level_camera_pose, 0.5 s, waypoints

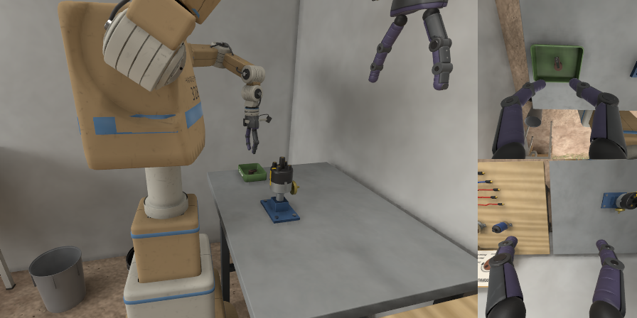R 274 23 468, 0 100 0, -18 0 98, 126, tips 0 -74 146, 0 74 147. L 57 354 1103, 1 100 -1, 31 -1 -95, 38, tips 0 28 145, 0 -27 146. Base. Camera 483, 0 34 94, 100 -1 0
R569506367500600500482500598126t500500500i500500500 L514588526501600499531499405038t500500500i500500500 B500500500

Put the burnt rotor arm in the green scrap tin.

L514584526500600500531500405038
